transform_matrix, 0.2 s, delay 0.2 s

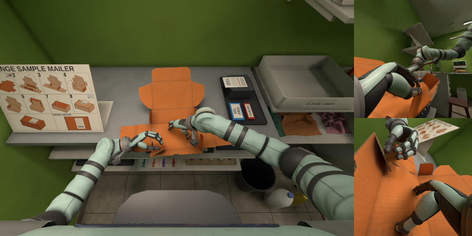R 424 -8 893, 2 2 -100, 53 85 3, 81, tips 13 -8 102, 18 89 104, 3 87 105. L 343 74 940, -23 -89 -40, -68 44 -59, 11, tips 13 -28 105, 18 -52 105, 3 -52 105. Base. Head 0 54. Camera 66 1 1526, 57 0 -82, 0 -100 0
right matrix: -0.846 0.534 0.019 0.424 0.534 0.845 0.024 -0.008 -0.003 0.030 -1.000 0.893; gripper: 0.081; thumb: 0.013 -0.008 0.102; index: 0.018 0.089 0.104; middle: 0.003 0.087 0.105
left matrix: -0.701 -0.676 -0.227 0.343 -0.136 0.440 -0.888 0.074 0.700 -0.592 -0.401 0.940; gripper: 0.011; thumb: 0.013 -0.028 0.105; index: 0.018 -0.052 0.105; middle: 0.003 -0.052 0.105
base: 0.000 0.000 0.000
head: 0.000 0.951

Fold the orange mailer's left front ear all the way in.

right matrix: -0.842 0.539 -0.002 0.422 0.539 0.842 -0.001 -0.012 0.002 -0.002 -1.000 0.881; gripper: 0.068; thumb: 0.017 -0.006 0.103; index: 0.018 0.090 0.105; middle: 0.003 0.074 0.108
left matrix: -0.711 -0.631 -0.310 0.330 -0.073 0.505 -0.860 0.065 0.700 -0.589 -0.405 0.930; gripper: 0.013; thumb: 0.013 -0.026 0.105
